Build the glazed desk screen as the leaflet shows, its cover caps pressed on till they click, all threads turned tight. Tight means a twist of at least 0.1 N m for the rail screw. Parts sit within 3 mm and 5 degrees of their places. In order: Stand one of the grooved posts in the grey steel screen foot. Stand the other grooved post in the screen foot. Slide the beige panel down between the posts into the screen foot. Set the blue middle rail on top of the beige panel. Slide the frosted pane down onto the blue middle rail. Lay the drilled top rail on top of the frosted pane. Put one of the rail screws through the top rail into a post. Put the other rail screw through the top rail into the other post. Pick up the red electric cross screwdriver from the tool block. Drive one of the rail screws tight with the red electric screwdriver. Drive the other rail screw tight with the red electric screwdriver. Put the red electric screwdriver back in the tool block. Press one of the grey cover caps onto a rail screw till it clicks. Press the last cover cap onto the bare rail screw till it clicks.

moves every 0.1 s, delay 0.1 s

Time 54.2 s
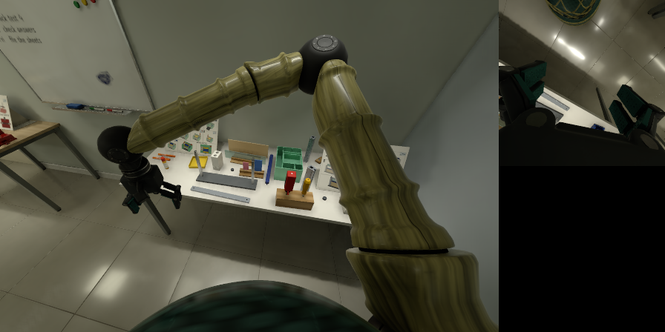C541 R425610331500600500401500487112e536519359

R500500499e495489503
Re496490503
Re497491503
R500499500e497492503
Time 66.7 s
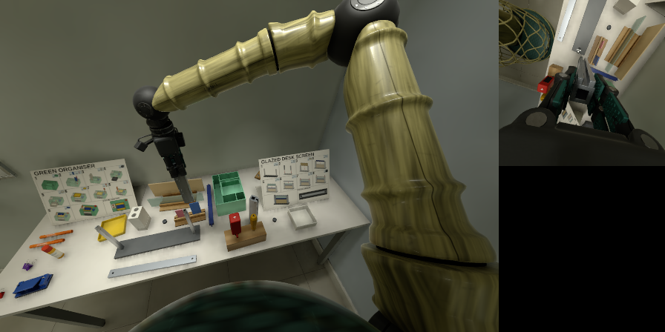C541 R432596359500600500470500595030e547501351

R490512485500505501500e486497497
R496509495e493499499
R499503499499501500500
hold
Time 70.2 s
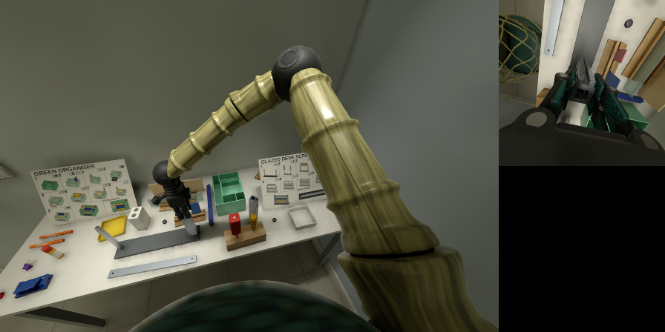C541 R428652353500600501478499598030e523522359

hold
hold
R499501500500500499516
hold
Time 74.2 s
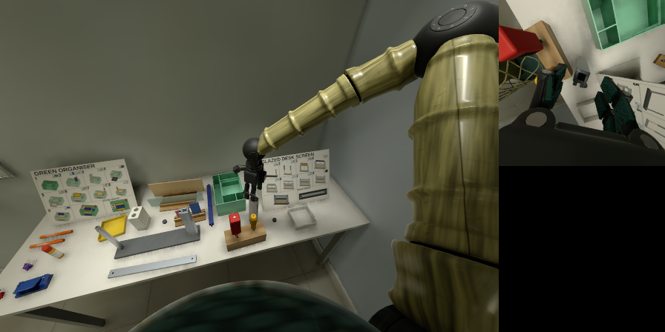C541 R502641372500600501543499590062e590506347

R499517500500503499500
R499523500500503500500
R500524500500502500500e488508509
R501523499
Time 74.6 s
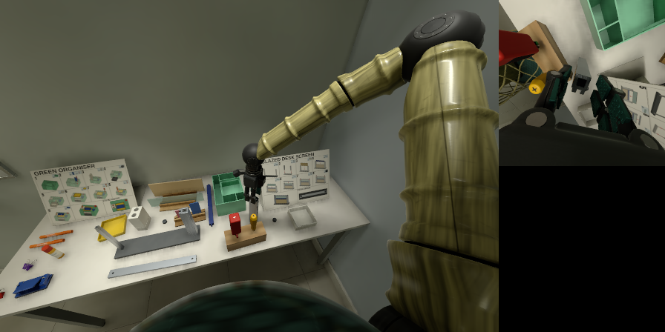C541 R502648372500600501546499589046e587508349

R499520499
R499515500
R500510499
R500505499
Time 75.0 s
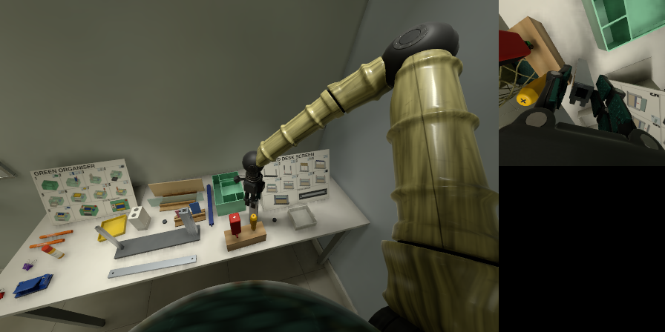C541 R502656372500600500546499589046e583512353

hold
hold
R500500500500501500460
R500500500500501500460
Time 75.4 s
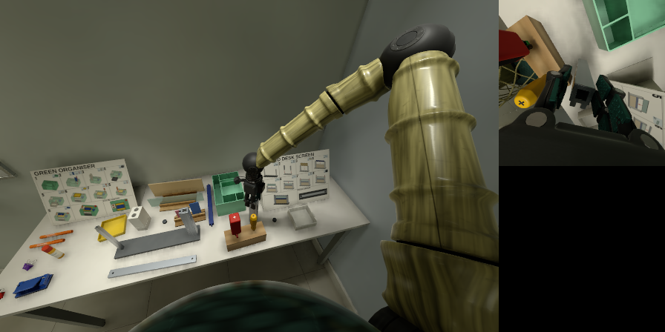C541 R502657372500600501546499589046e582513353

R500499500500500500460
R500499500500499500468
hold
hold
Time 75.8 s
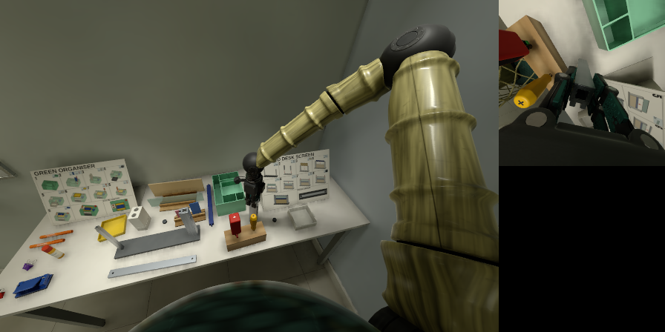C541 R502657372500600501546499589030e582513353

hold
hold
R499487500
R499474500
R497460501
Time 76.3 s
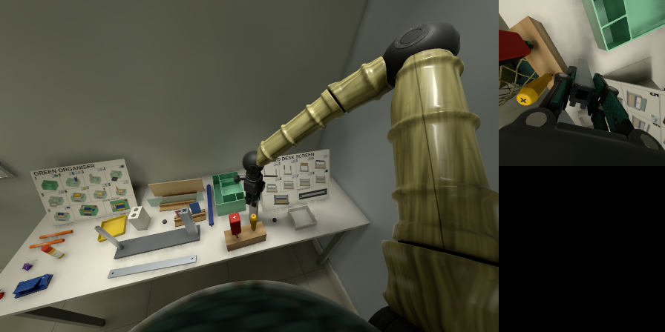C541 R502654372500600501546499589030e583512352

R494453503
R489449507
R486450510
R482451513
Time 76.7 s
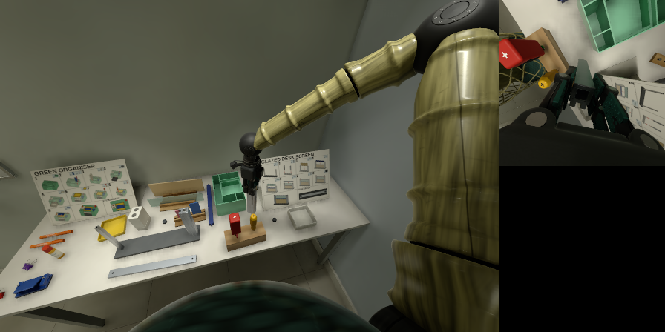C541 R498634374500600501546499589030e588504346

R478453515
R475456517
R473458519
R473462518
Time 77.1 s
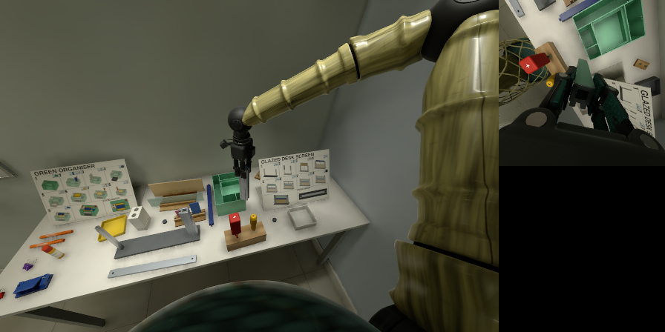C541 R489614381500600500546500589030e587498342

R476466516
R482474512
R488482508
R495491504
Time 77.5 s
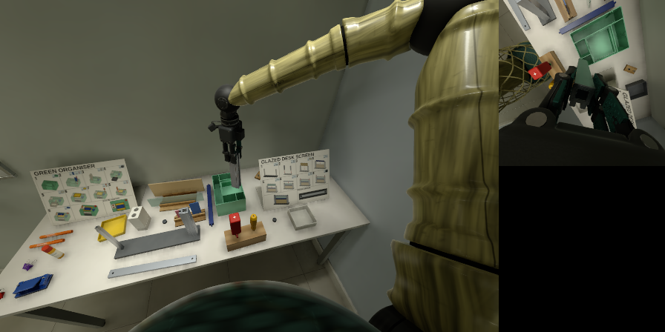C541 R480601387500600500546500589030e580495342

hold
hold
hold
hold
B501500503
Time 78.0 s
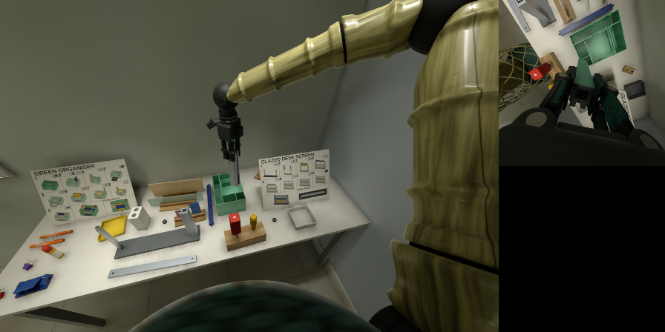C541 R479600388500600500546500589030e580495342

B501500511
B500500523
R497500500 B500500536
B500500547
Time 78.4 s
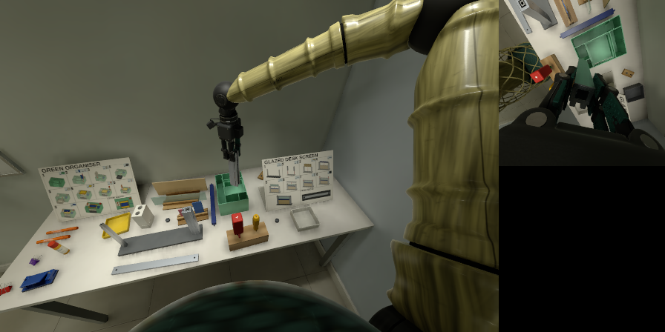C541 R479600388500600500546500589030e578495343

R497499500 B500500556
B500500565
R499499499 B500500572
B499500576
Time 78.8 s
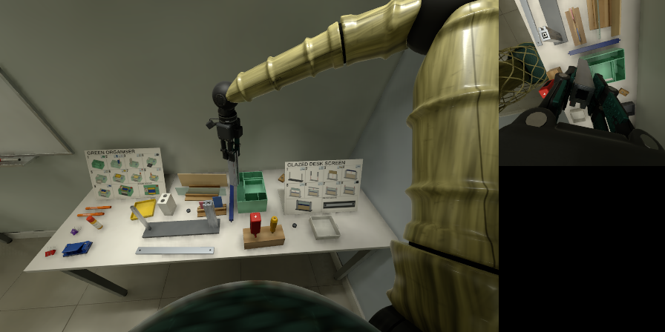C541 R479600388500600500546500589030e579495342

R498499499500499500500 B499500578
B500500577
B500500576
B500500571
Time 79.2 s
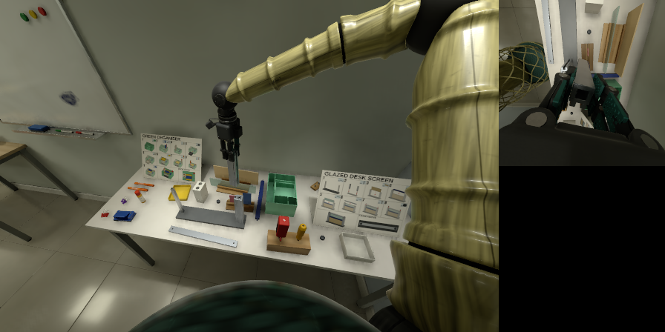C541 R478600388500600500545500589030e579495343

B500500565
B500500556
R501499499 B500500547
B500500536
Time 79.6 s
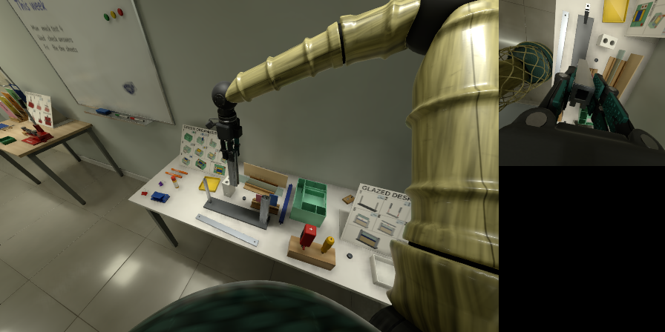C541 R478600388500600500546500589030e579495342

R502499500 B500500524
B500500511
R502499499500501500500
R502499499
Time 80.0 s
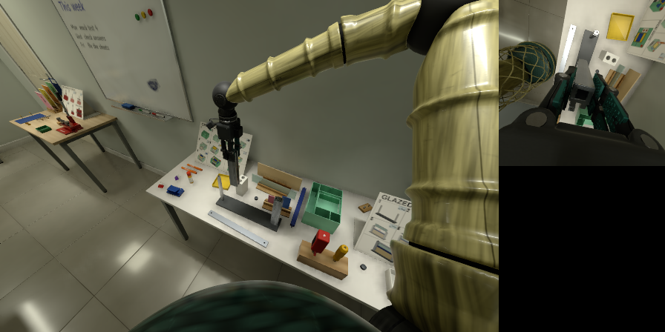C541 R479600388500600500546500589030e580495342

hold
hold
R490497506
R481495513
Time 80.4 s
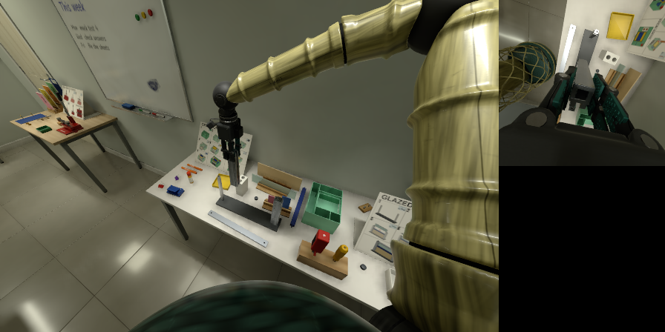C541 R479600388500600500546500589030e579495342

R471493521
R464493525
R463495526
R467499523
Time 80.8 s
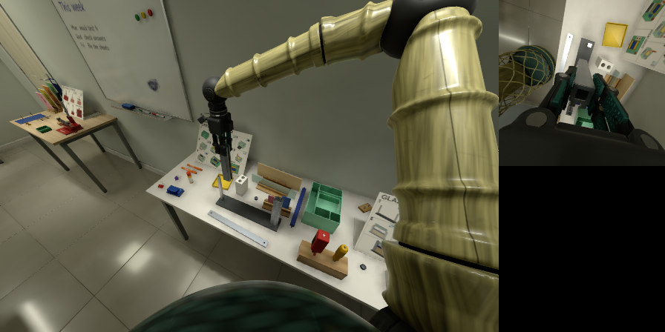C541 R468597396500600500546500589030e569498347

R477505516
R488510509
R495507503
hold
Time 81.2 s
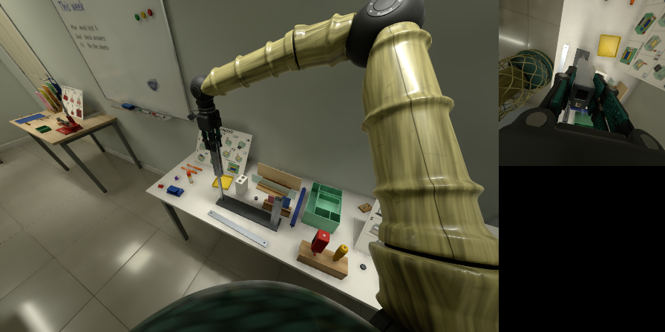C541 R458599403500600500546500589030e558502351

R499499499500499500500
hold
hold
hold
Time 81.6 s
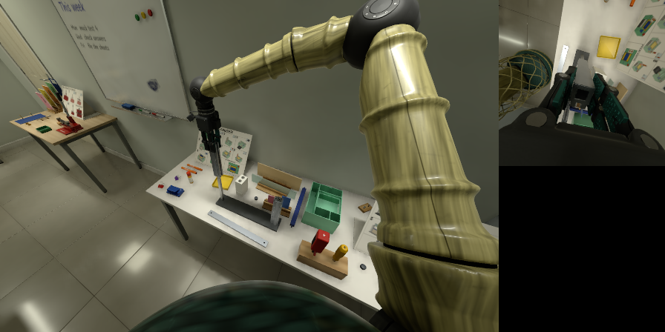C541 R457600404500600500545500589030e557503352

hold
hold
R501499500
hold
R501499499
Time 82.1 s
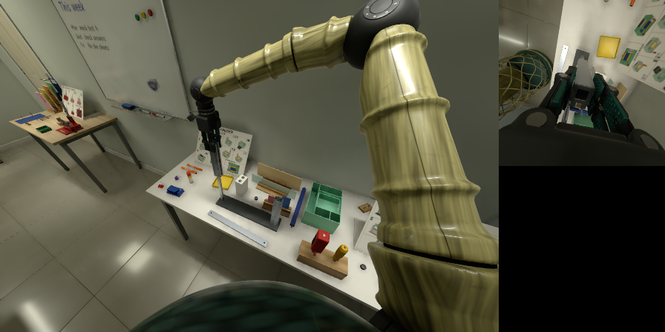C541 R457600404500600500545500589030e558503351

hold
hold
hold
R499503500
R499507500500501500500
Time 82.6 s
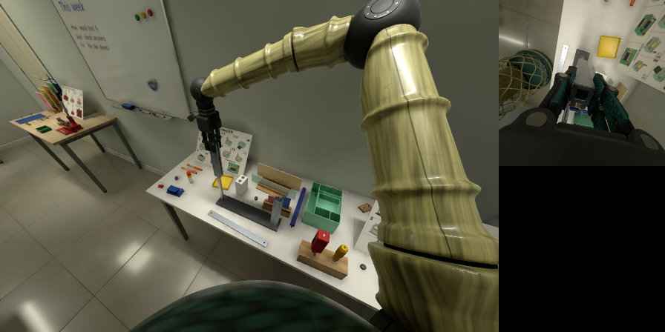C541 R458600403500600500545500589030e558503351

R499509500
R500507500
R500506500
R500504499
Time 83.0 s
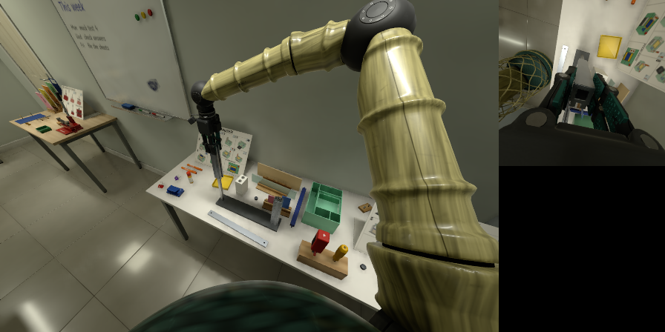C541 R457604404500600500546500589030e557504352

R500502499
hold
hold
R500511500
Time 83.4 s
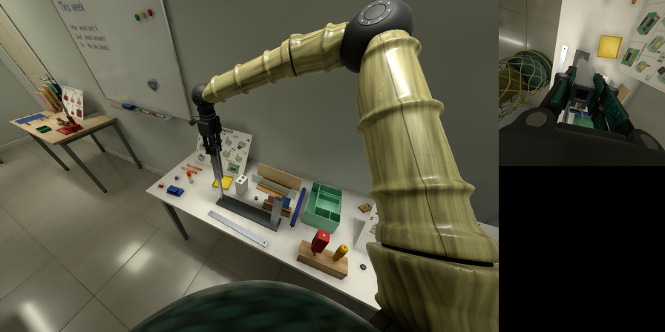C541 R457605404500600500546500589030e557505353

R499524500
R499538500e492514509
R499546500e491517510
R500551499e491521512
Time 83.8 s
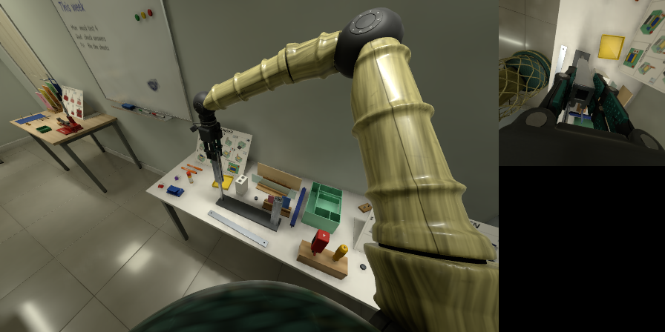C541 R457615404500600500546500589030e555508355

R500551499e491523512
R500550499
R500549499
R500542499
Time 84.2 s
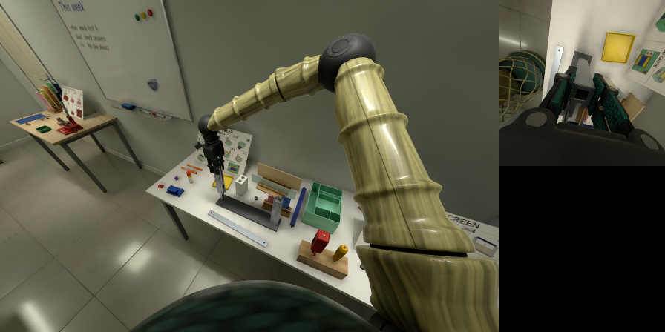C541 R457637404501600501546499589030e550518360

R500531499
R500520499
R500512499
R499505499
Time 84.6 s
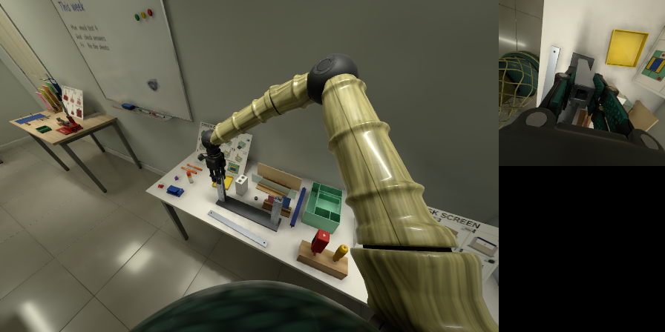C541 R457652404501600500546499589030e548527364

hold
hold
R499501499500500500516
hold
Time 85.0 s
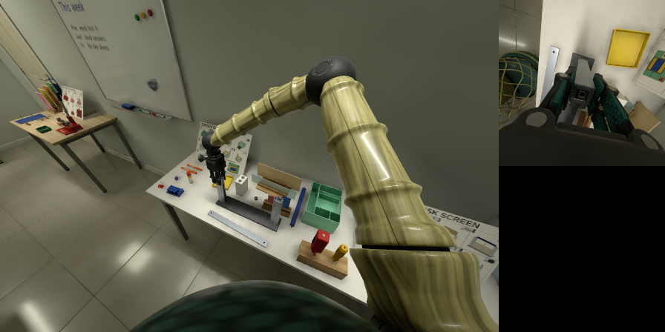C541 R457653404501600500546499589030e547527364

hold
hold
hold
hold
R501488500
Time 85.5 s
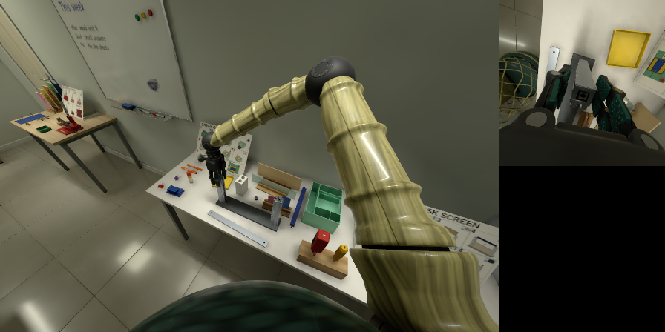C541 R457653404501600500546499589046e547527364

R502474501
R506462502e512478491
R513458505e518476489
R526465512500501500500
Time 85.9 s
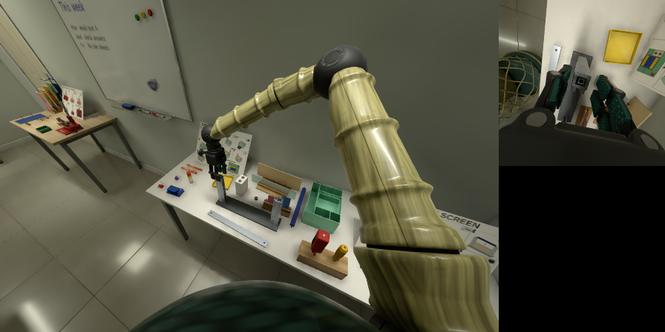C541 R459642404500600501546499589046e550522362

R539477517500501500504
R547492521500501500500
R549503521
R548511521499501500500
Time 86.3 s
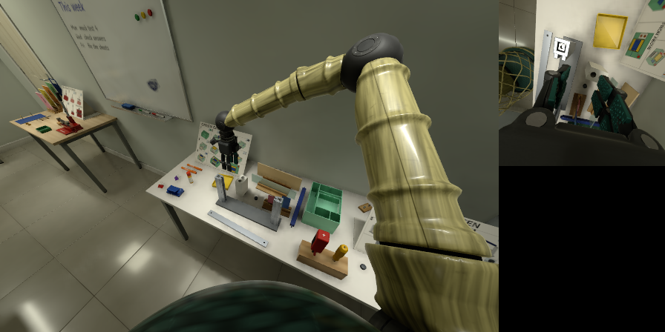C541 R476633412500600501547499588050e564517359

R547515521500502500500
R547518521e528510499
R548518520500501500500e527511499
R547517519500501500500
